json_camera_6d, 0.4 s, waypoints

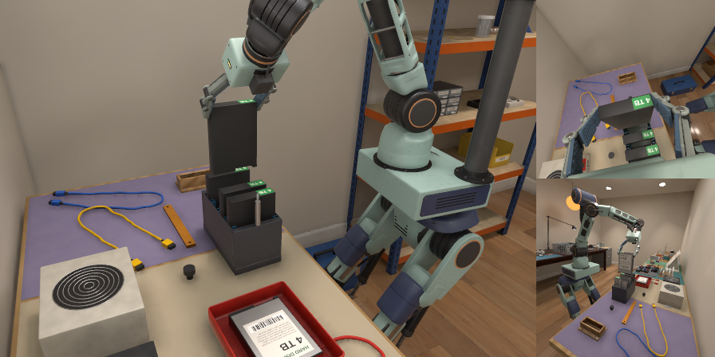R -73 -148 825, -33 34 88, 89 -20 41, 101. Base. Camera 569, 1 -90 -44
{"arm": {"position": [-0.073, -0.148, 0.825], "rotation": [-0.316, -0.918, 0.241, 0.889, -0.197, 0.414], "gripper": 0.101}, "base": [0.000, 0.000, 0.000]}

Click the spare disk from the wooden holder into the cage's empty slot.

{"arm": {"position": [-0.070, -0.039, 0.881], "rotation": [-0.318, -0.922, 0.223, 0.886, -0.204, 0.417], "gripper": 0.091}, "base": [0.000, 0.000, 0.000]}
